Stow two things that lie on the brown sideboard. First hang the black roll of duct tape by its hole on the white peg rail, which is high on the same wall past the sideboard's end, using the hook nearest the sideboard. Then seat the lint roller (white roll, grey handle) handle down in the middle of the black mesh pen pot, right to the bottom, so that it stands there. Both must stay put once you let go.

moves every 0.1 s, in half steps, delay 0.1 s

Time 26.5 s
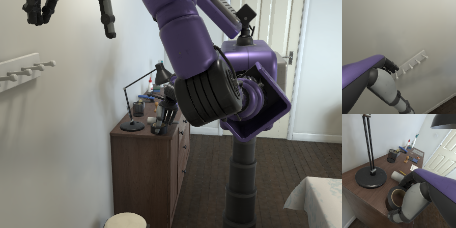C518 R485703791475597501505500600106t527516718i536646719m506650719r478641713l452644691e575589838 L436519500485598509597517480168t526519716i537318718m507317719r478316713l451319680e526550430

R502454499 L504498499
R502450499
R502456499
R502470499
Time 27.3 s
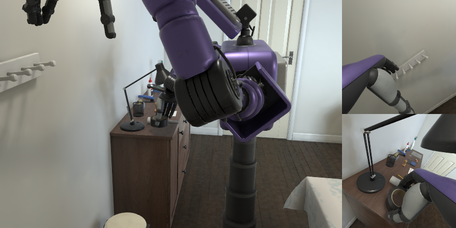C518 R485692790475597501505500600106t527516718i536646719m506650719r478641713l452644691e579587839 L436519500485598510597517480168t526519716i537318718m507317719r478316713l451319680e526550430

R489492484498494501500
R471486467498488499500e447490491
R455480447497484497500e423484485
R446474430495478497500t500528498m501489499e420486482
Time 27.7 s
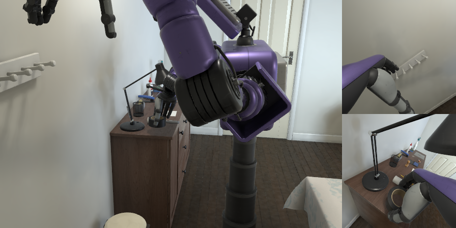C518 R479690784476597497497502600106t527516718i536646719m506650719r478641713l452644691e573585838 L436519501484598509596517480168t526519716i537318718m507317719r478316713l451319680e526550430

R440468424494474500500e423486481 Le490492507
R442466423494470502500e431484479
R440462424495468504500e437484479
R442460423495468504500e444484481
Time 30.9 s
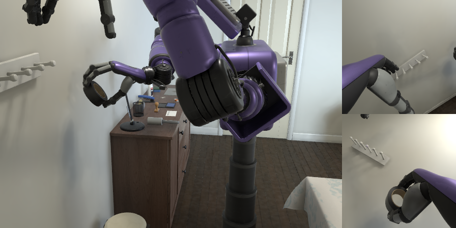C518 R418604640422558477445419482106t527515718i537646719m507649720r478641713l452644691e497558780 L436520500485598509597517480168t526519716i537318718m507317719r478316713l451319680e527549430

R506446407506494527500e455500424
R506448408506496527500e457502419
R506446407505498526500e461496411
R506450407505500524500e465492404
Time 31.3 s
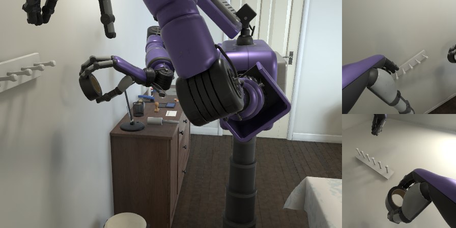C518 R418592619412543478462410477106t527515718i537646719m507649720r478641713l452644691e487555759 L436519500485598509597517480168t526519716i537318718m507317719r478316713l451319680e527549430

R503446405507502523500t500528498e470492405
R503446405506502521500e476490405
R503448405506504519500e481490401
R499448406507506517500e486490404
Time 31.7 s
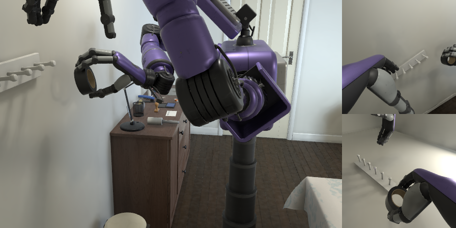C518 R418580599406529483476407473106t527515718i537646719m507649720r478641713l452644691e482550734 L436519500485598509597517480168t526519716i537318718m507317719r478316713l451319680e527549430

R495448406506506515500e485516415
R493444406506504515500e480558433
R489448414506504515500e477592444
R486450425504504513500e480600454
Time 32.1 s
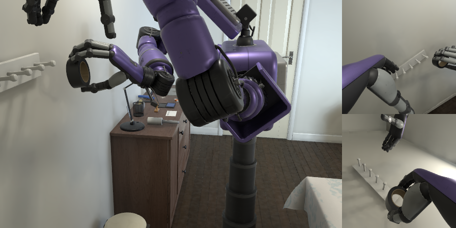C518 R416569579403522492482407468106t527515718i537646719m507649720r478641713l452644691e478558713 L436519500484598509597517480168t526519716i537318718m507317719r478316713l451319680e527549430

R487458441501500510500e486588473
R491470461501498510500e490572488
R495482485
hold
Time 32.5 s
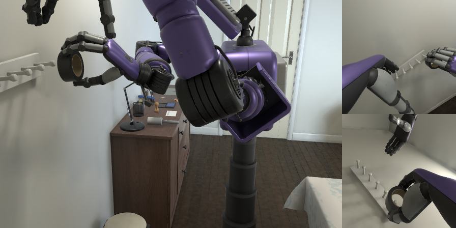C518 R413562569402519496484407466106t527515718i537646719m507649720r478641713l452644691e477569704 L436519500485598510596517480168t526519716i537318718m507317719r478316713l451319680e527549430

hold
hold
R485496505e495540524 Le482494510
R468496505500498500500e493562527
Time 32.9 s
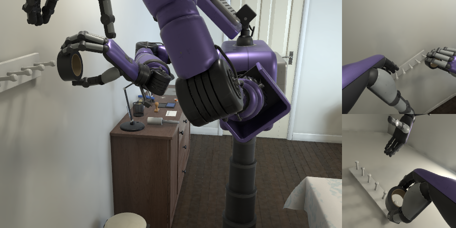C518 R412562570402517493486407467106t527515718i537646719m507649720r478641713l452644691e477572706 L436519500485598509597517480168t526519716i537318718m507317719r478316713l451319680e527549430

R451498510498498501500e495546533
R447500511e498522528
R447500511e498516530
R449504511e499516523
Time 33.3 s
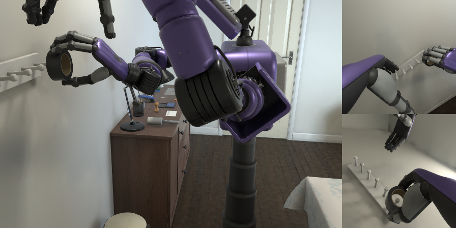C518 R400562571402517493486406467106t527515718i537646719m507649720r478641713l452644691e476577710 L436519500485598509596517480168t526519716i537318718m507317719r478316713l451319680e527549430

R447508511e499520523
R447506511e499520517
R461514508e499522511
R476518505e500522513
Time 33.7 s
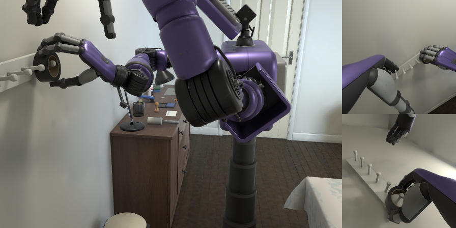C518 R388565573402517493486406467106t527515718i537646719m507649720r478641713l452644691e476579712 L436520500485598510597517480168t526519716i537318718m507317719r478316713l451319680e527550430

R492522502e500534506
R501518502t499528498m501489498e499542504
R504510501
hold
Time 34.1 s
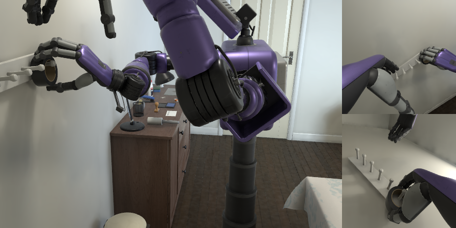C518 R387570574402517492487406468106t526515718i537646719m507649719r478641713l452644691e476584713 L436520500485598509597517480168t526519716i537318718m507317719r478316713l451319680e527550430

hold
R504496499
Rt500521499i500489500m500492499
Rt500507500i500496500m500497500
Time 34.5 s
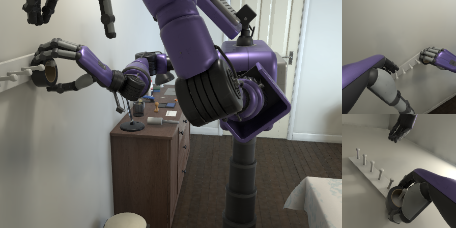C518 R387569574402517492487406468106t526515718i537646719m507649719r478641713l452644691e476584712 L436519500484598510596517480168t526519716i537318718m507317719r478316713l451319680e527550430

Rt500499500i500501500m500501500r500501500l500501500
Rt500498500i500502500m500502500r500503500l500503500
Rt500498500i500504500m500504500r500504500l500504500
Rt500498500i500505500m500505500r500505500l500504500
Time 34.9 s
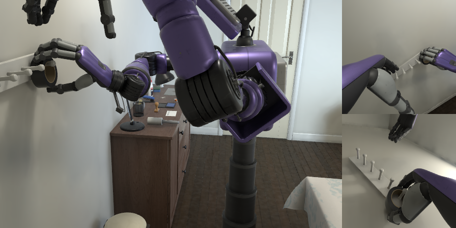C518 R387569574402517492487406468112t526511718i537648720m507652719r478643713l452647691e476584712 L436519500485598510596517480168t526519716i537318718m507317719r478316713l451319680e527550430

Rt500490500i500513500m500511500r500518500l500516497
Rt500487500i500512500r500519500l500517497
Rt500492500
Rt500499500l500503499
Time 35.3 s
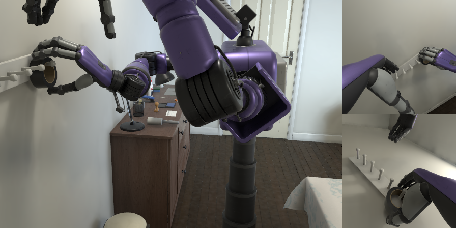C518 R387569574402516492487406468136t526499718i537661720m507662719r478663713l452665688e476584712 L436519500485598510596517480168t526519716i537318718m507317719r478316713l451319680e527550430

hold
hold
R506498500
R523494501
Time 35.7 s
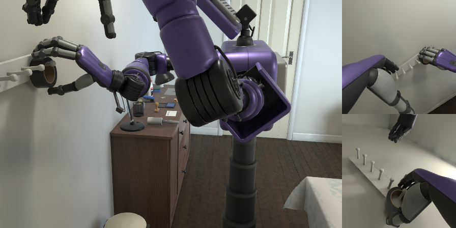C518 R387569574402517492487406468135t526501718i537662720m507662719r478664713l452665688e476584713 L436519500485598510596517480168t526519716i537318718m507317719r478316713l451319680e527550430

R544490502
R566486504e500504515
R576486505e500500508
R566486504e500500506
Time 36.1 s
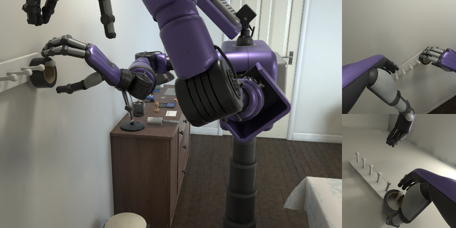C518 R399567575402516491487406468135t526501718i537662720m507662719r478664713l452665688e476583715 L436519500485598510596517480168t526519716i537318718m507317719r478316713l451319680e527549430

R546490501e500504506
R523496500
hold
hold
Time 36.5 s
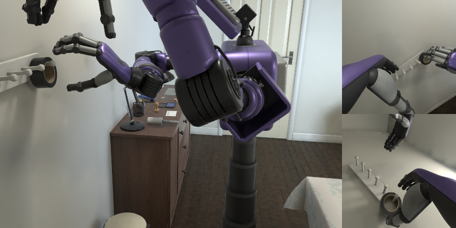C518 R405566575402517492487406468135t526501718i537662720m507662719r478664713l452665688e476583714 L436519500485598510597517480168t526519716i537318718m507317719r478316713l451319680e527550430

R504496499
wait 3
R504496499
hold
hold
R504498499
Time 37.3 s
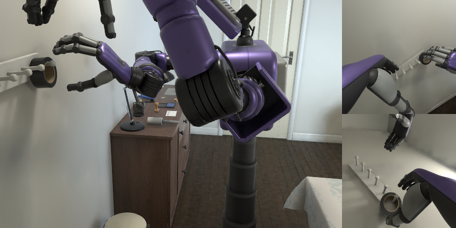C518 R405566575402517492487406468135t526501718i537662720m507662719r478664713l452665688e476583714 L436519500485598510596517480168t526519716i537318718m507317719r478316713l451319680e527550430

hold
R510492512501500498500t500508500i500492500m500492500r500492500l500493503
R518480534504500493500t500511500i500488500m500488500r500488500l500489503e501488546
R529466562504500486500t500511500i500489500m500488500r500488500l500490503e503472574
R538452585507500481500t500510500i500488500m500488500r500488500l500489501e508464589
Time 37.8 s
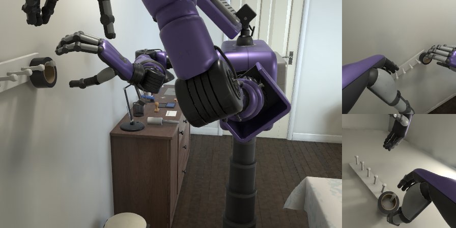C518 R408563582403522493482408465113t526511718i537651720m507651719r478652713l452655691e476579721 L436520500485598510596517480168t526519716i537318718m507317719r478316713l451319680e527549430

R541446596509502481500t500510500i500489500m500489500r500489500l500494500e513460600 Le484496509
R542442600509504481500t500510500i500495500m500495500r500495500e519456599 Le482496510
R540442601511504480500t500500499i500499500r500496500l500497500e524452595
R540440601511506482500t500508499i500494499m500496499r500498500e527454592
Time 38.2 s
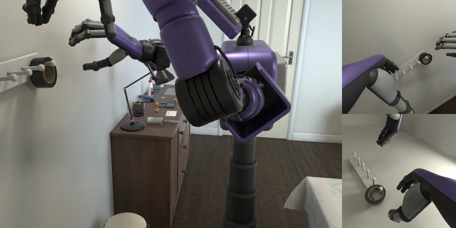C518 R416552605407536495469415458094t526522718i537642720m507642719r478643713l452648691e480567742 L436519500484598510596517480168t526519716i537318718m507317719r478316713l451319680e527550430

R540440601509508483500t500501500i500499500m500499500e531454583
R540442601509508483500t500510500i500495500m500497500e534458580
R540444601511508482500t500499500i500502500m500501500e538458580
R541446603509510483500t500498500e542458579
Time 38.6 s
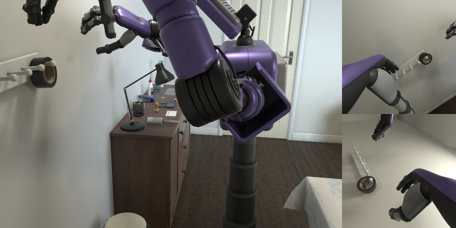C518 R425541627412548502457423453084t527528717i537637719m507639719r478641713l452645691e487554760 L436519500484598510596517480168t526519716i537318718m507317719r478316713l451319680e527550430

R541448605509510483500m500501500
R541450605509508481500
R543452604506506479500e549480575
R544456606506506479500e554482576
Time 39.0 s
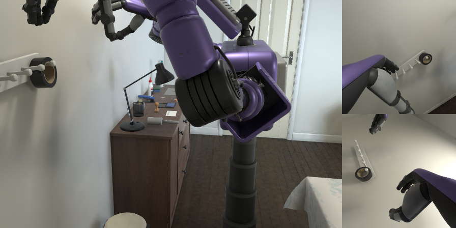C518 R434532651420559508445433450090t526524717i537640719m507640719r478641713l452645691e498546777 L436519500485598510596517480168t526519716i537318718m507317719r478316713l451319680e527550430

R545462610506506477500e554494576
R543468610503504476500e554506576
R540476613501502477500e557518579
R537484616501500477500e559528579
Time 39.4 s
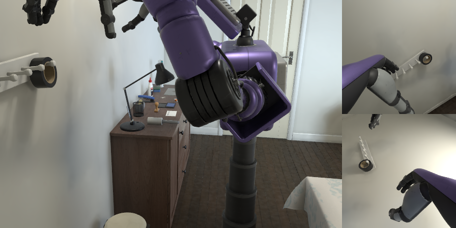C518 R443526675431571511435445448090t526524717i537640719m507640719r478641713l452645691e512543794 L436519500484598510596517480168t526519716i537318718m507317719r478316713l451319680e527550430

R533494619499498475500
R527502621496498474500
R521512621495496474500
R515522621495496474500
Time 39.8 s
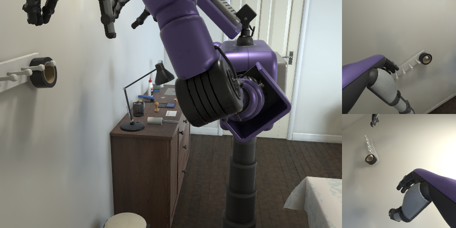C518 R450528701444583506429456445090t526524717i537640719m507640719r478641713l452645691e526552812 L436519500485598510596517480168t526519716i537318718m507317719r478316713l451319680e527550430

R509528622493496475500
R505532622493496477500e560564553
R500538621492496479500e559558545
R499542617492496481500
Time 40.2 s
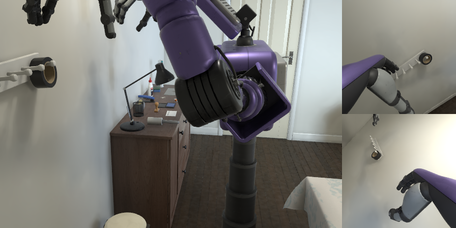C518 R451536727458591498426465442090t526524717i537640719m507640719r478641713l452645691e542565825 L436519500485598510596517480168t526519716i537318718m507317719r478316713l451319680e527550430

R497546616492496481500
R496550614493496483500
R496554612494494485500
R497556611494494487500
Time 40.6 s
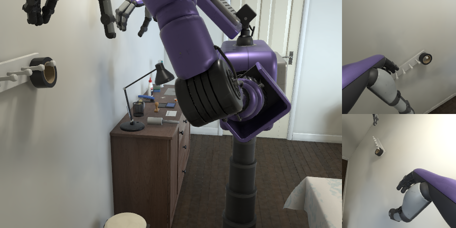C518 R451547751469594490427469439090t526524717i537640719m507640719r478641713l452645691e557577833 L436519500485598510596517480168t526519716i537318718m507317719r478316713l451319680e527550430

R499558611496496487500e540534515
R501562608497496488500e530528510
R502564606497496490500e525530507
R502566606498496492500e516526504
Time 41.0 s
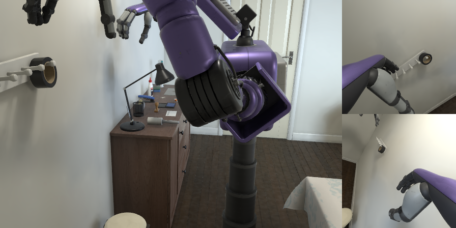C518 R450561774476596483429471436090t526524717i537640719m507640719r478641713l452645691e571584837 L436519500484598510596517480168t526519716i537318718m507317719r478316713l451319680e527550430

R506566605498494492500e513524502
R509572602498494492500e504522501
R509576600500494494500e502524499
R510576597501494496500e498520499
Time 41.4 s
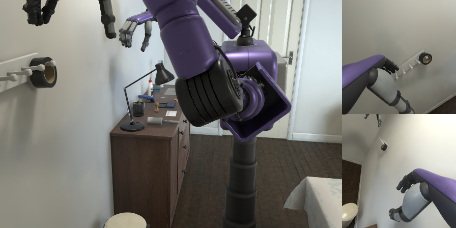C518 R451576797480596478432470433090t526524717i537640719m507640719r478641713l452645691e581588839 L436519500484598510596517480168t526519716i537318718m507317719r478316713l451319680e527550430

R513578594501494496500e493518498
R518582590503494495500
R520586588503494497500
R519590584503492497500
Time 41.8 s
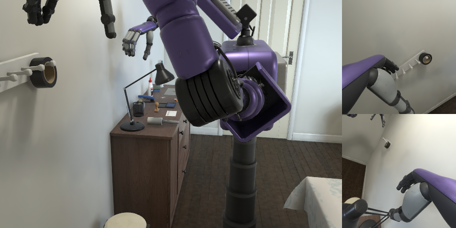C518 R454593817482595475436469429090t526524717i537640719m507640719r478641713l452645691e588591840 L436519500484598510596517480168t526519716i537318718m507317719r478316713l451319680e527550430

R521594579503492497500
R523598572505492494500
R526602565505490494500
R525606557507488494500e452528493
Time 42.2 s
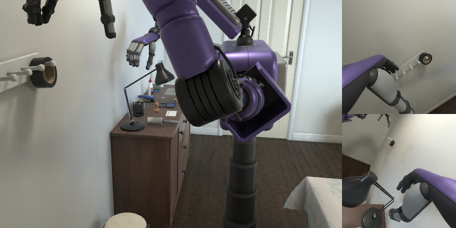C518 R459614833484595473442469425090t526524717i537640719m507640719r478641713l452645691e590594840 L436519500484598510596517480168t526519716i537318718m507317719r478316713l451319680e527550430

R528612544506486492500
R527616534506484492500
R527620521506482492500
R528622509507480489500
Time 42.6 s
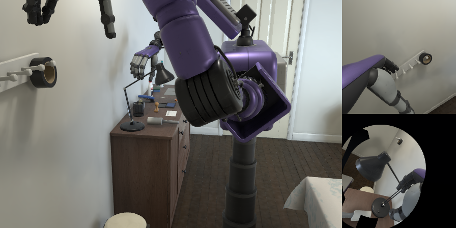C518 R464638842489596473451471418090t526524717i537640719m507640719r478641713l452645691e588600839 L436519500484598510596517480168t526519716i537318718m507317719r478316713l451319680e527550430

R527622494507478488500
R527620479507478488500e437542485
R529618471509476489500
R532610461510474491500
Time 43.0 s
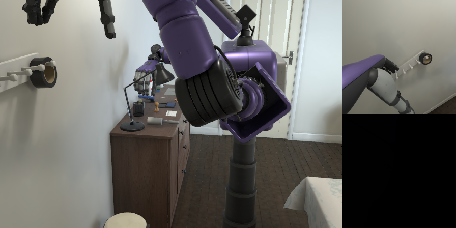C518 R471665840500597476464477410090t526524717i537640719m507640719r478641713l452645691e584606838 L436519500485598510596517480168t526519716i537318718m507317719r478316713l451319680e527550430

R536604452508474491500
R537596447508474493500
R535580450507478496500
R530556460504484499500
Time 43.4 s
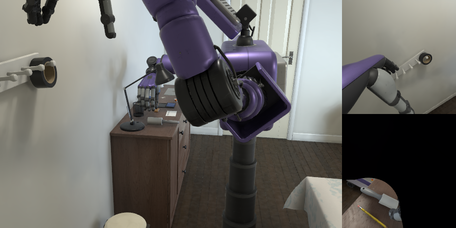C518 R478686829508598483481485403090t526524717i537640719m507640719r478641713l452645691e585612837 L436519500485598510597517480168t526519716i537318718m507317719r478316713l451319680e526550430

R520530475502492499500
R510510491
hold
hold
